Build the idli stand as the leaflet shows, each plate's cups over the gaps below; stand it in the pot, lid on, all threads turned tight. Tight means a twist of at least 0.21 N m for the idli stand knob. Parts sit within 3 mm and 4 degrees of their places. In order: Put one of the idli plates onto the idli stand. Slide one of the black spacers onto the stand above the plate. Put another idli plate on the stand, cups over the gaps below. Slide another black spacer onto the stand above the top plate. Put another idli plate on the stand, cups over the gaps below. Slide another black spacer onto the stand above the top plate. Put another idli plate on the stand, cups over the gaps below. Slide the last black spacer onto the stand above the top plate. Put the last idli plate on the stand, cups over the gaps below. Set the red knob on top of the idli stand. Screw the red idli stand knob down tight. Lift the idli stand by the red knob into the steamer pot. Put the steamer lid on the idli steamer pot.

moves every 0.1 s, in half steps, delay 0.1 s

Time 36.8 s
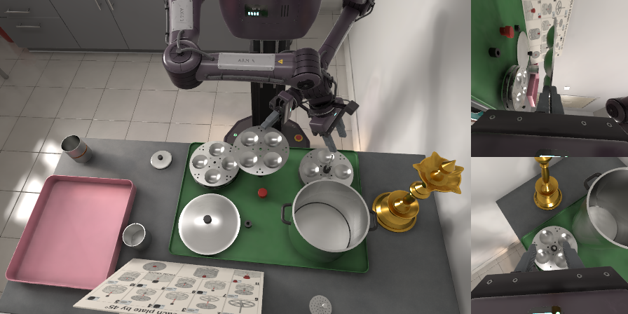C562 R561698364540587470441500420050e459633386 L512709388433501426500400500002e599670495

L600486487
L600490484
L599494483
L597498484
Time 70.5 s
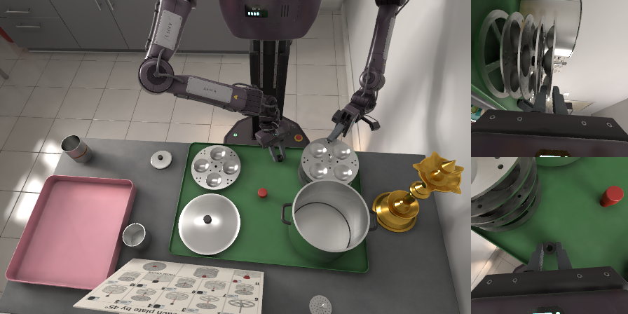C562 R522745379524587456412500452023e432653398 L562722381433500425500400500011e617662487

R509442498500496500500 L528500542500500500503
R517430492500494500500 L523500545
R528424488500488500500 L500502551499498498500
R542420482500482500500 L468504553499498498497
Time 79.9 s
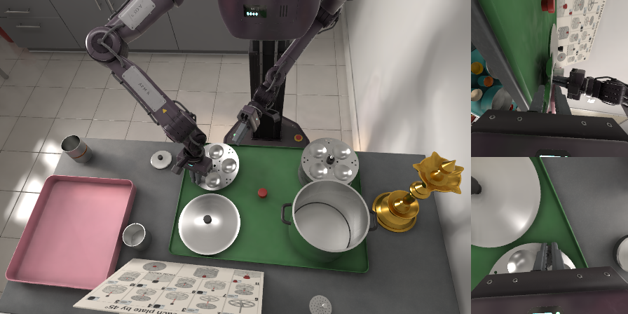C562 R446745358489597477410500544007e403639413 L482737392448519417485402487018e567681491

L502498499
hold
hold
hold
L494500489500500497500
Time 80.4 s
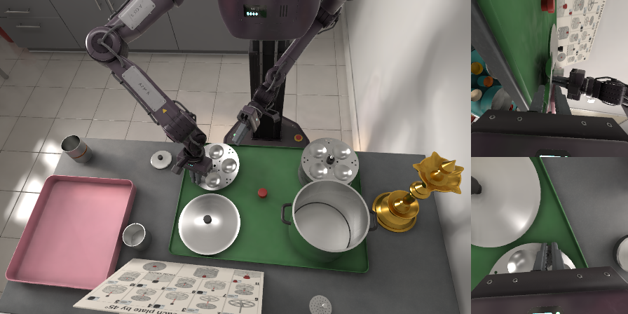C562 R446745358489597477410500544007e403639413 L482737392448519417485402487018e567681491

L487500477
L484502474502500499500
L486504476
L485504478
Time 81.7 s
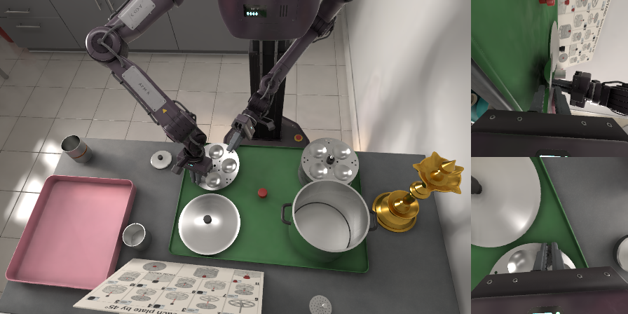C562 R446745358489597477410500544007e403639413 L476739384448521417483402486004e563684484

hold
R501488502
R501466502
R501440502
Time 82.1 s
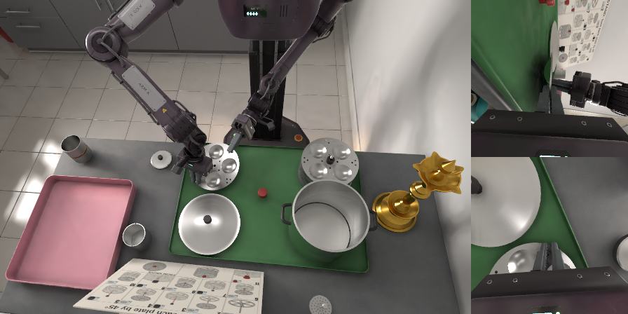C562 R447744358489597477410500544007e403638413 L476738384448520417483402486002e563684484

R501418502
R503404500
R504398502
R517400502498494501500 L504492502497500502500
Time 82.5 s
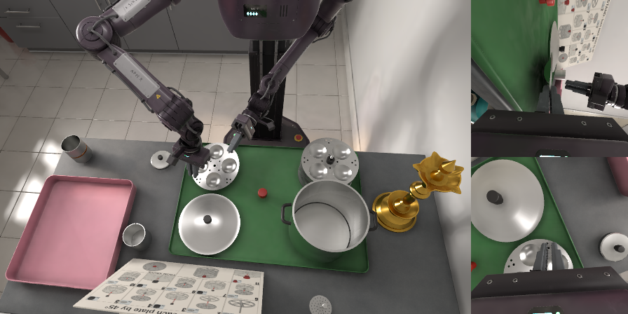C562 R447725358489597476410500544007e399630415 L476738384448520417483402486002e563684484

R536406500497486502500e506452485 L504482502493500508500
R558422502492478503500e518436471 L505470503488500514500
R577444503491472505500e530444461 L508464504485500520500
R587464503491468505500e536472461 L517460502485500520500
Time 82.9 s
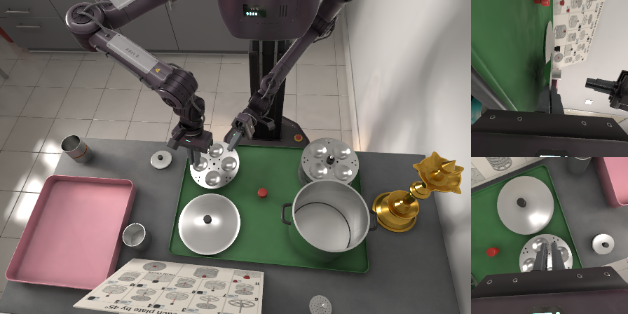C562 R456707359491595471405501532007e402618410 L477734384447512416490401492002e565685485

R588474501490466503500e535486464 L531458501488500514500
R585478501488466502500 L553460499493502508500
R587478503488466502500 L574456497
R589478503490466500500 L587456497497500502500
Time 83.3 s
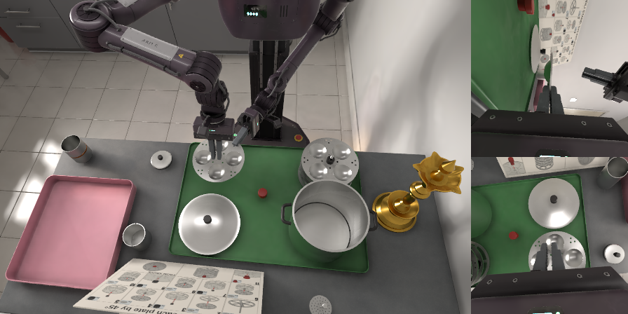C562 R472702359496593463401500510007e408616404 L484727384446502416499400499002e570684487

R591478502489466499500 L592454496
R591480502489466499500 L593454495
R593484505492466499500 L593456495
R596488505493466498540e547496473 L595460494
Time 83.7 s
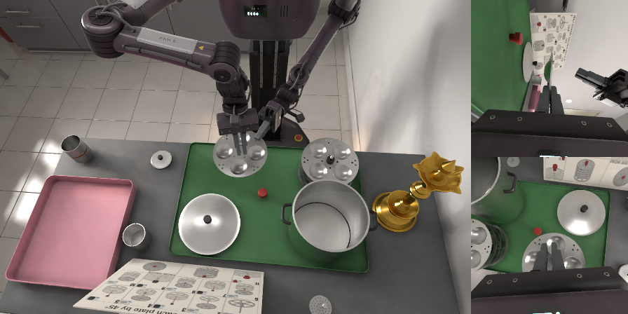C562 R494697359509589455402500481007e419616396 L506716383446501416499400500002e588676494

R602490506493466498540 L596464492
R603494507495466497540 L598470491
R603496507498466497540 L598476488
R603500510499466498540 L598480485
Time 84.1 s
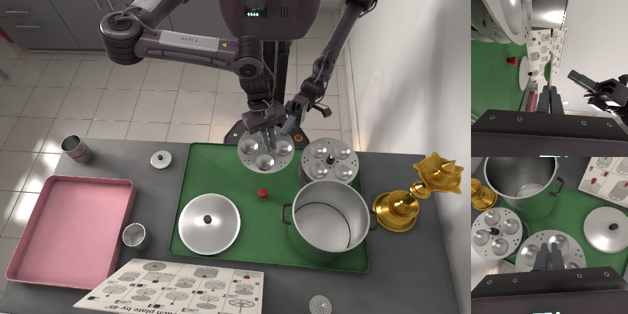C562 R514695360520587455409500459007e429616391 L525709381446501416500400500002e598670496

R603504510499468498534 L598486485
R601506509499468498500 L598492485e543468494
R600506510499468498500 L597496484
R597504510499470498500 L597498484
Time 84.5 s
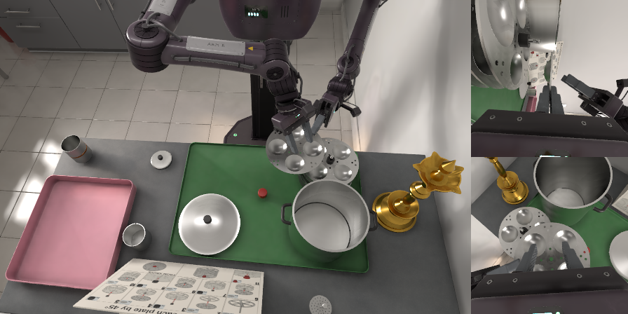C562 R540696362532587462424500435050e447618386 L550706377446500416500400500002e611660496

R590504510500472500500 L593498485
R574502510500476500500 L581498486
R552502507499484498500 L561502490
R528500506500490497500 L538510493
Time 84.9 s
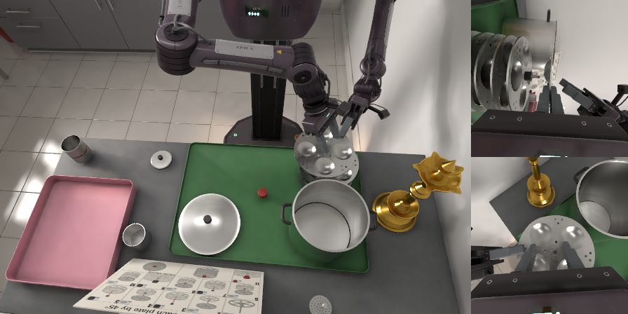C562 R557698363538587469437500422050e458619385 L568706374446500416500400500002e615657495

R508498504 L516518498
L501516502
R497498502 L497508502
hold
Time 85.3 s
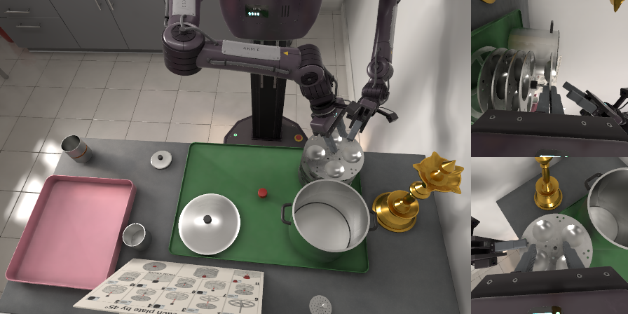C562 R561698364540587471441500420050e461620385 L573710373446500416500400500002e615659493

hold
hold
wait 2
R494500502 L497498502
R492500503 L495498504
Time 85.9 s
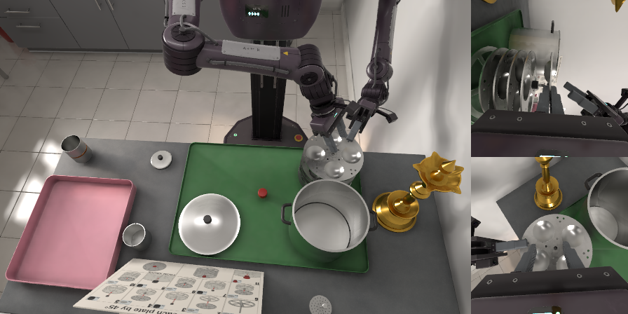C562 R561698364540587471441500420050e460620385 L573710373446500416500400500002e615659493

R495498504
hold
hold
R480506498498504501504 L501502502
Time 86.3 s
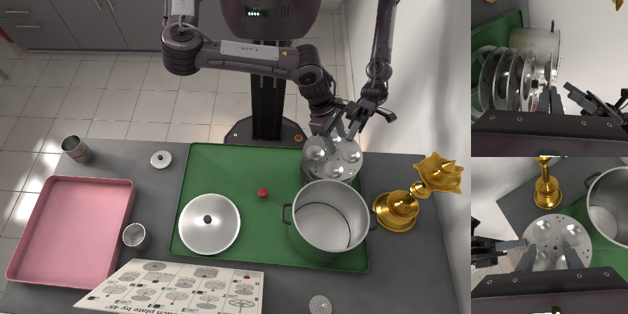C562 R561698364540587471441500420050e460620385 L573710373446500416500400500002e615659493

R457514494498508501500e472500497 L502506503
R433524487500514500500e454506503 L500508503
R417528482500518500500e441508503 L497508502
R409534483500518500500 L497510502
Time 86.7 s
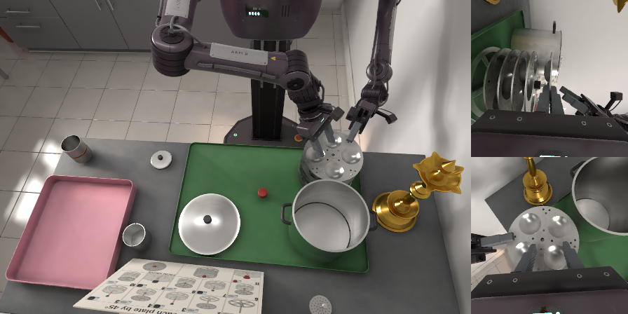C562 R550702361537587467434500425052e454620385 L573712373446500416500400500002e615659493

R408534481499518498500 L500510503
R405534481500520500500 L500504503
R405534481500520500500
R405536481500520500500
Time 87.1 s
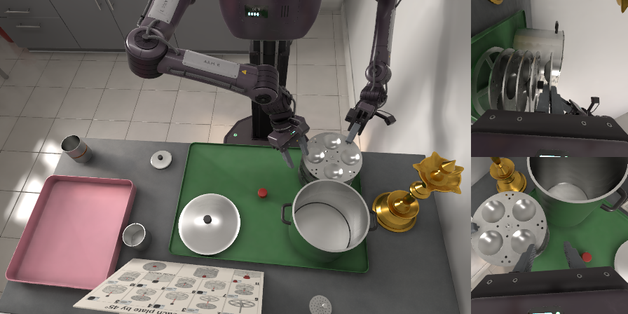C562 R530710356532587462424500435054e438623388 L573714373446500416500400500002e615661492

R407538480500520500500
R411542479500520500500
R417550479500518500500 L498498501
R437558479500514500500e474520516
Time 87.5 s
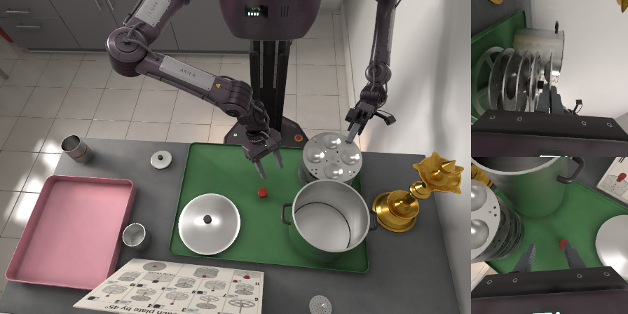C562 R510719351526587458415500447054e425627393 L573714373446500416500400500002e615661492

R461564483500508500500e495524507
R482552487
R495538494
R500518497
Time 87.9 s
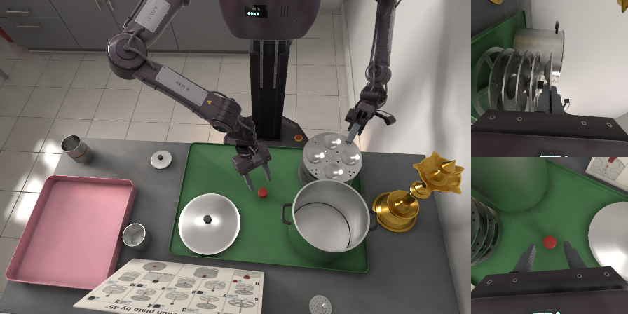C562 R503732347524587456412500452054e423633395 L573714373446500416500400500002e615661492

hold
hold
hold
R500516497 L498500501
R504534492500502500500 L498504501
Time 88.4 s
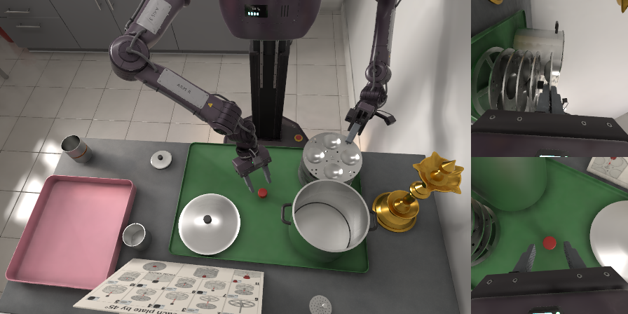C562 R503734347524587456412500452054e423633395 L573714373446500416500400500002e615660492

R505538493 L498506501
R504536492 L500506503
R505530493 L498506504
R503524495 L497504502
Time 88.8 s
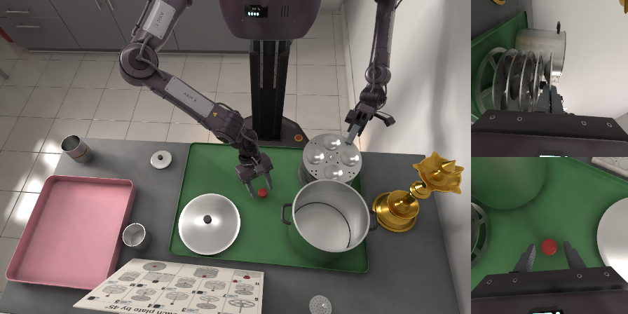C562 R504743344523587456412500453054e428639394 L573716373446500416500400500002e614661491

R502512499
hold
R498498501499500498500
R498498501499500498460 L500498503500500500510
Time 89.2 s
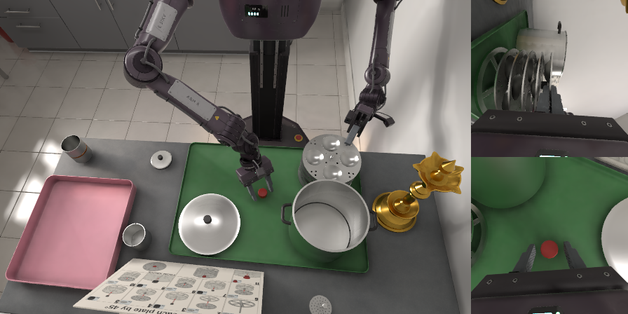C562 R505745344524587456412500452054e429640394 L573716373446500416500400500002e614662491

R497498502500500500460 L500498503500500500509
R497498502500500500460
hold
hold
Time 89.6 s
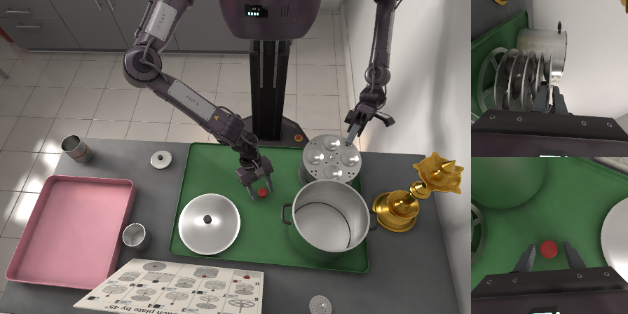C562 R505745344524587456412500452042e428640394 L573716373446500416500400500011e614662491

R500500503500500500470
hold
hold
R498488501 L503500510
R500468503 L514500527
